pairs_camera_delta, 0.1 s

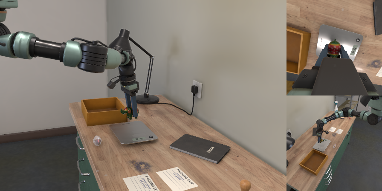R -46 74 1182, 12 92 37, 51 26 -82, 37. Camera 505, 2 -96 -29

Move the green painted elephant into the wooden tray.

position x=-13 y=-21 z=+12 rotation rx=+0.0 ry=-0.5 rz=-0.1 grip=-37
